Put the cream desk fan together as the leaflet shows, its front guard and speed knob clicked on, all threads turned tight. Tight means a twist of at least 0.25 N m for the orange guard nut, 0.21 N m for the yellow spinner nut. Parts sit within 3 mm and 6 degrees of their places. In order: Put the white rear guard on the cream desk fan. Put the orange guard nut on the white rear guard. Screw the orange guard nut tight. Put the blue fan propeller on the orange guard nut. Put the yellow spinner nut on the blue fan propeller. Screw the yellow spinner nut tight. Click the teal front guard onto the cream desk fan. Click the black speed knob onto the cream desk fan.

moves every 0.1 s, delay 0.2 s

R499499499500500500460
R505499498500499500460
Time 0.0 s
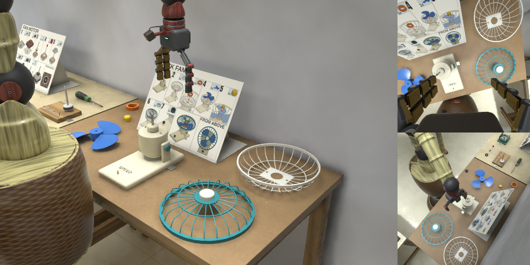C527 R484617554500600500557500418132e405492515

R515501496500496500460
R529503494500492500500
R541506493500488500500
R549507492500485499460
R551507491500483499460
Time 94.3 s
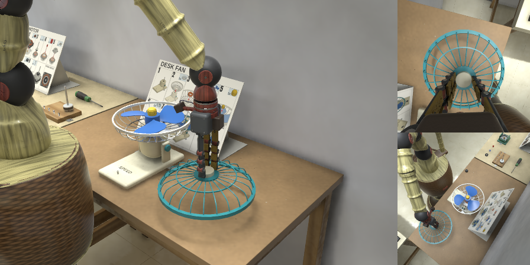C527 R506653503501600500457500410041e434507503

R486447521
R484449525
R480454531
R477460535
R475468540
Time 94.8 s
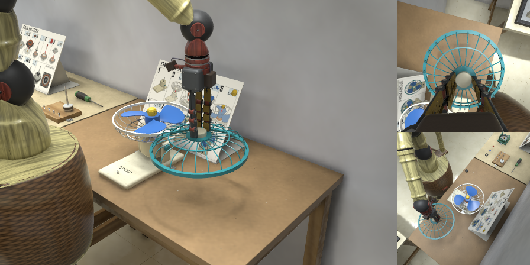C527 R499626516501600499456500410041e415496506

R472475544
R471482547501500501500
R470487548
R469493548
R469496548
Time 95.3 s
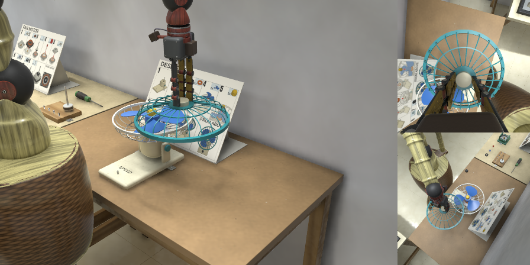C527 R486616536501600499456499410041e401491510

R469498549
R470498549
R470500548
R470501546
R473504541
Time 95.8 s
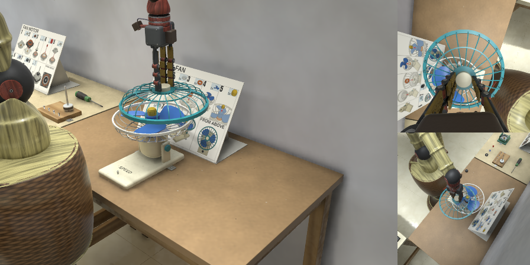C527 R471615561501600499456499410041e396491513

R478506534
R486511522
R492514511
R497513503
R499509500
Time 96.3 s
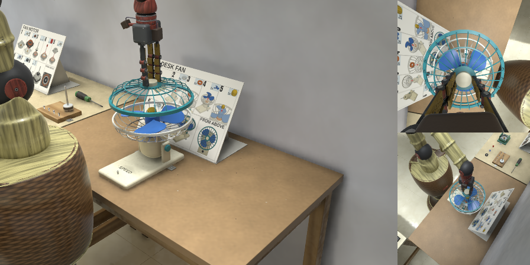C527 R462620576500600499456499410041e397492518

R499506499
R499505499
hold
hold
hold
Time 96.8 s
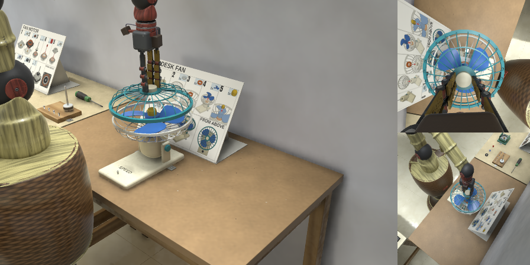C527 R462624577500600500456500410041e398493520

hold
hold
R500498497
hold
R500498497
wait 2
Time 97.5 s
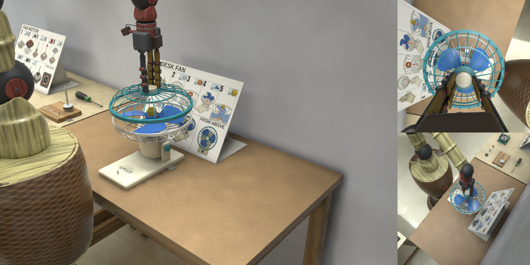C527 R462624576500600500456500410041e398493520

hold
R500504499
R500510498
R501514498
R501514499
R500510499
R499507498
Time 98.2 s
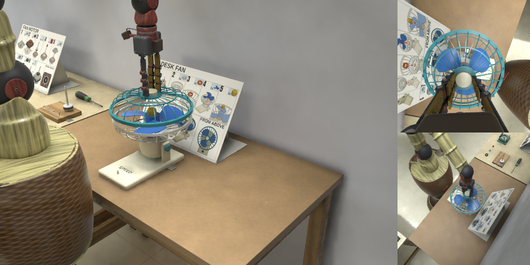C527 R462629576500600500456500410041e401494522

R499505498
R499506498
R500506499
R500506499
R500506498
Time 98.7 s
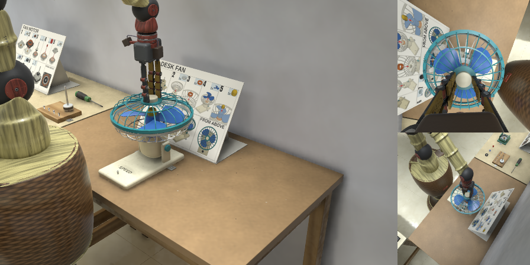C527 R462634576500600500456500410041e403495524

R500506498
R500508498
R500511498
hold
R500511498500500500500
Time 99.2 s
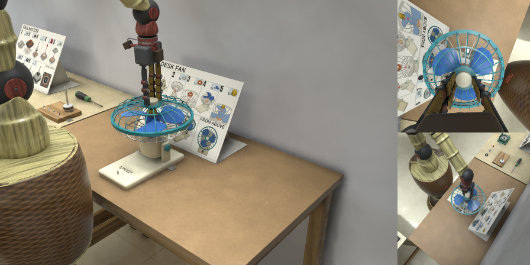C527 R462635576500600500456500410041e404496525

hold
hold
R500505498
R500501498
R500498498
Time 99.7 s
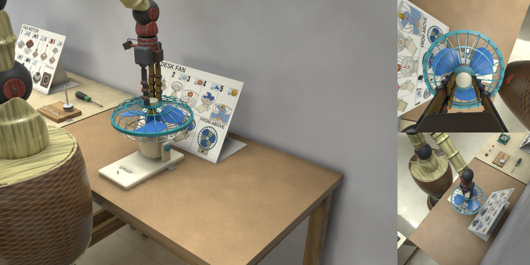C527 R462636576500600500456500410041e404496525

R500495498
hold
hold
R500495498500500500513
hold
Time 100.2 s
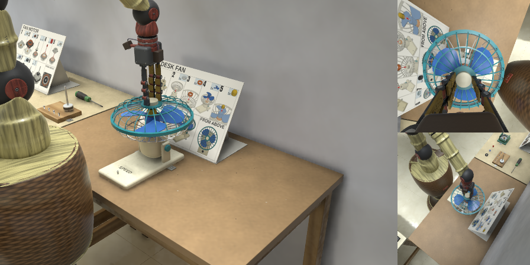C527 R462636576500600500456500410041e404496524

hold
hold
hold
hold
hold
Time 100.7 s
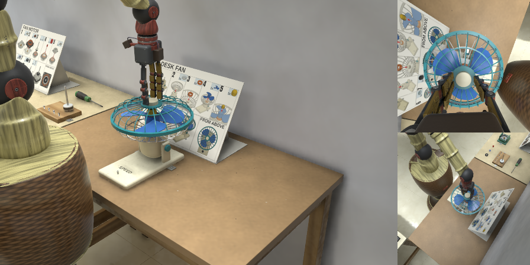C527 R462634576500600500456500410054e403496524

R499499499
hold
hold
hold
R500488498500500500488
R498478499
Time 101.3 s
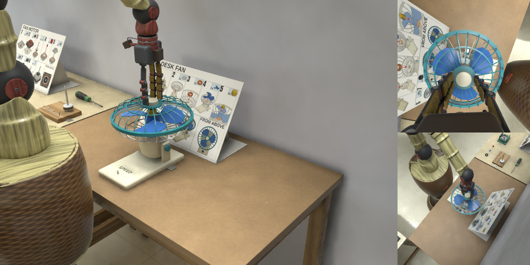C527 R462635576500600499456499410054e403496524

R489473500500499499500
R477476500499498499500
R463486502499498498500
R452498504499498498500
R445509505499497497500
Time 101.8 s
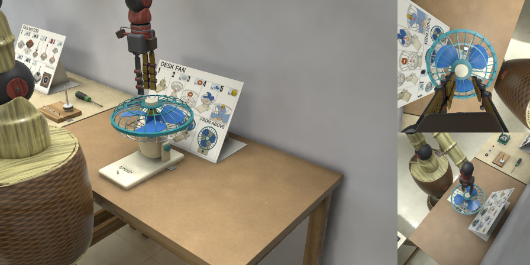C527 R454625577502600499458500409042e394492518

R445513505499496497500
R445517504499496497500
R446519504499496498500
R447521504499496498500
R448522505499496497500
